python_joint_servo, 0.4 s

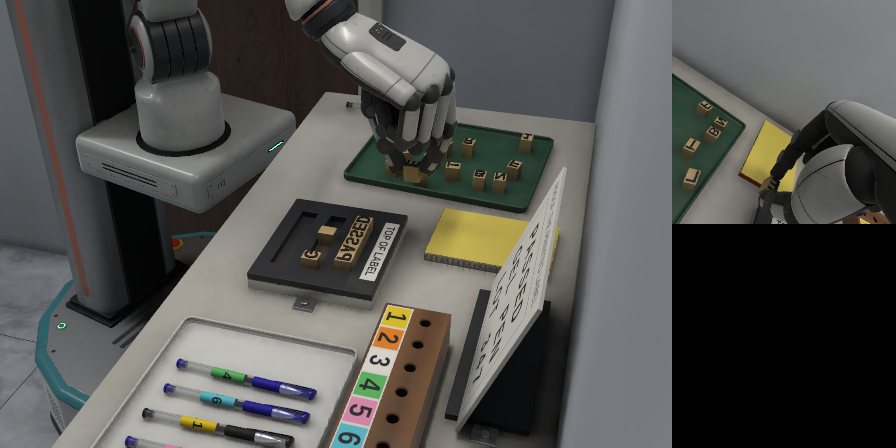R joints 30 5 102 24 52 -74, 620 -185 96, 8 1 -100, 98 18 8, 2, tips 30 47 177, 30 84 178, 7 57 90, -14 54 83, -30 54 78. Torso joints 295. Camera 1029 -981 598, -46 70 -55, 84 54 -2
arm.servo_j([0.516, 0.092, 1.788, 0.411, 0.908, -1.295])
arm.gripper.move(0.002)
arm.move_thumb(0.030, 0.047, 0.177)
arm.move_index(0.030, 0.084, 0.178)
arm.move_middle(0.007, 0.057, 0.090)
arm.move_ring(-0.014, 0.054, 0.083)
arm.move_little(-0.030, 0.054, 0.078)
torso.move(0.295)

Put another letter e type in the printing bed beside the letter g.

arm.servo_j([0.722, 0.207, 1.653, 0.403, 1.123, -1.590])
arm.gripper.move(0.000)
arm.move_thumb(0.030, 0.053, 0.176)
arm.move_index(0.029, 0.080, 0.176)
